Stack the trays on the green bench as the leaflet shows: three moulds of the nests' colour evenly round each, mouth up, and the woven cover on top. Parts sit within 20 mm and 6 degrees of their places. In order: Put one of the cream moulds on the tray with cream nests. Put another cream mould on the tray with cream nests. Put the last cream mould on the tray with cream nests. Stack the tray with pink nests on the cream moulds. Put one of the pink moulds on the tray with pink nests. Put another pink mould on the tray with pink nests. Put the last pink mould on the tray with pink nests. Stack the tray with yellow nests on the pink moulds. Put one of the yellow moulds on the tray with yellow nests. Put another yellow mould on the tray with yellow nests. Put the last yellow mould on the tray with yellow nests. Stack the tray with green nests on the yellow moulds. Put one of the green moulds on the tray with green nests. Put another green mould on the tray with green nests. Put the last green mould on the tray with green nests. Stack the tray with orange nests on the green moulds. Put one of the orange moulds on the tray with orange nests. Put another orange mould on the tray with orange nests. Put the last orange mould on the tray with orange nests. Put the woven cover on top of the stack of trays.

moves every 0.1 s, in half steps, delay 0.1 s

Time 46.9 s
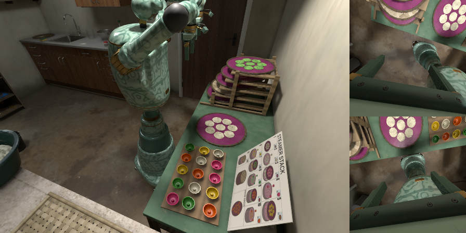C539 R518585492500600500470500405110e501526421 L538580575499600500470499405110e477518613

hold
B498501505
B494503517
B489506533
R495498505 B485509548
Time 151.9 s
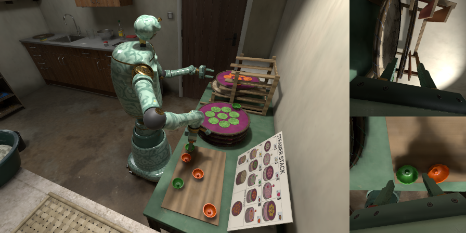C539 R518698424488599501491500400070e476609380 L581664599588500452500400500049e461665614

hold
hold
hold
R502498502
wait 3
R498516498
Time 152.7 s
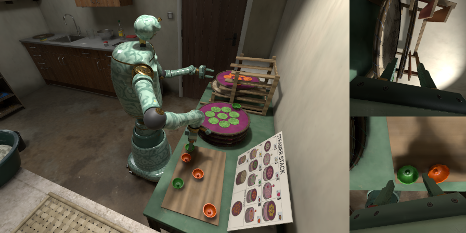C539 R518697425488599501491500400070e477609380 L581664599588500452500400500049e461665614

R496530496
R496536496
R496532496
R498522498
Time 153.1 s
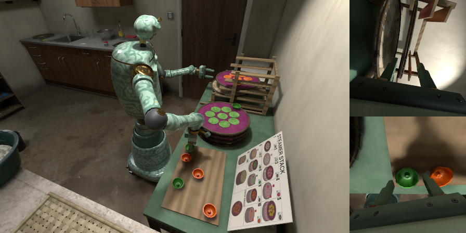C539 R518703424488599501491500400070e478611381 L581664599588500452500400500049e461665614

R500512498
R500504500
hold
hold
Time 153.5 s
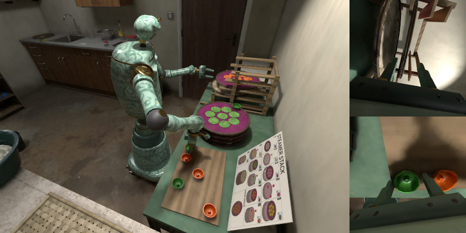C539 R518706424488599501491500400070e479612381 L581664599588500452500400500049e461665614

R500500500500500500470
hold
hold
hold
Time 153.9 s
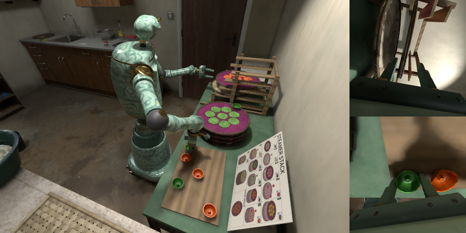C539 R518706424488599501491500400053e479612381 L581664599588500452500400500049e461665614

R500496500500500500490
R500478502500500500490
R503456508498500500490
R512434521496500500490
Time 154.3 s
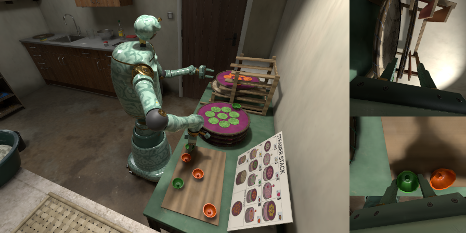C539 R518703424488599501491500400049e478611381 L581664599588500452500400500049e461665614

R519424536494502501500
R529424554492504501500
R536430567492506503500
R539438575492504503500
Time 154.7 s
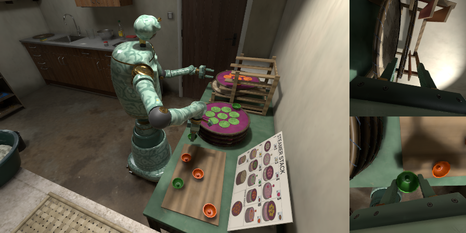C539 R523687433488599497489495401048e482609382 L581664599588500453500400500049e461665614

R540442581492504503500
R534446585496504504500
R530448590500502504500
R531458594504504502500
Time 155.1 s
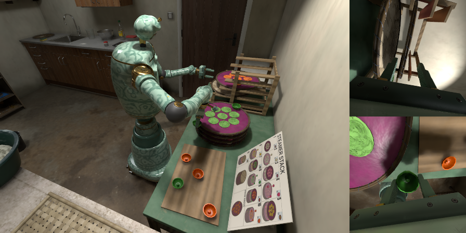C539 R530675451485599493486491401048e498610391 L581664599588500453500400500049e461665614

R535472597506510497500
R539482599505512493500
R541492599505512491500
R537506595507514493500
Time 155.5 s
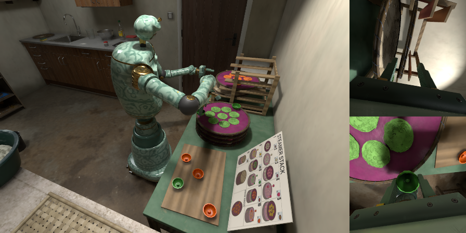C539 R538669472486599497479494402048e513611405 L581664599588500453500400500049e461665614

R528520586510512495500
R515534559508508497500
R507540531506504499500
R501528510
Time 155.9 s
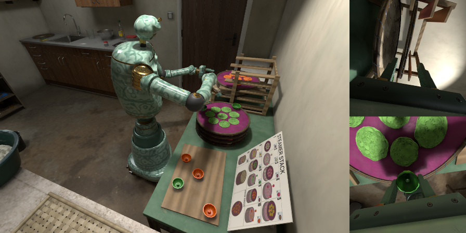C539 R543674487488599502472499404048e521615418 L581664599588500453500400500049e461665614

R500510502
hold
hold
R500510498
R500522498
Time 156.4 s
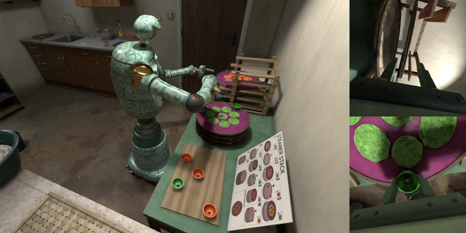C539 R543677488488599503472500404048e520618419 L581664599588500452500400500049e461665614

R500520500
R500510500500500500521
hold
R498504500
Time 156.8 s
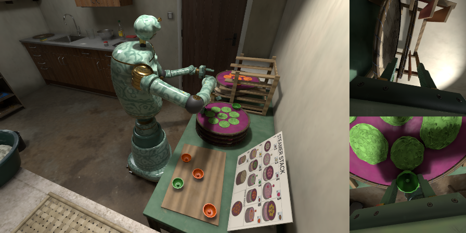C539 R543680488488599503472500404050e520619419 L581664599588500452500400500049e461665614

hold
R498496500
R500474500
R500456496
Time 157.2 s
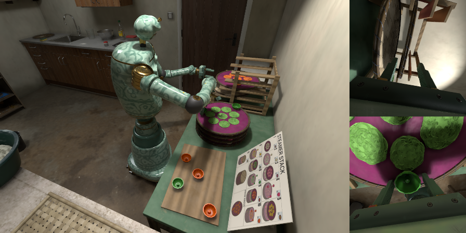C539 R543680488488599503472500404069e520620419 L581664599588500452500400500049e461665614

R502460480502504500500
R500474458506508501500
R492486430508514499500
R480494411510516497500
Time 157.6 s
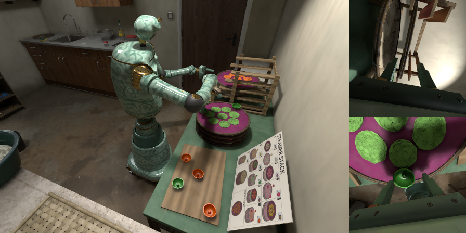C539 R543673484488599506469502405069e518616414 L581664600588500452500400500049e461665614

R469498404510516495500
R463502405508516495500
R459504405506516495500
R457506404505516493500
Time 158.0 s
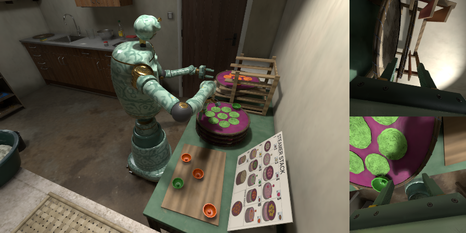C539 R538673464493599514458510410069e502614395 L581664599588500452500400500049e461665614

R455508402503514494500
R455508402502514496500
R455510402500514496500
R455512400499512494500
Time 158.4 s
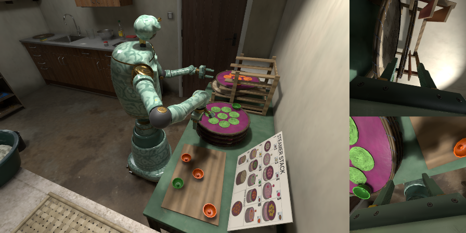C539 R529674443499598518449515415069e479608381 L581664599588500452500400500049e461665614

R453512400497512494500
R453510400498514496500
R453512402498512496500
R453514400496512496500
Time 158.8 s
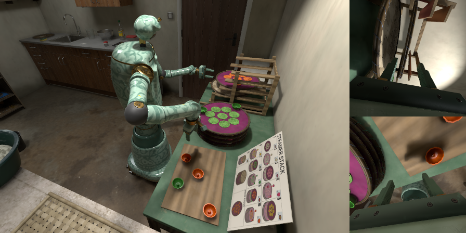C539 R519677421505598517441516421069e458597376 L581664599588500452500400500049e461665614

R452514398494512497500
R453514400494512497500
R455516400494512497500e447476509
R454520398494512497500
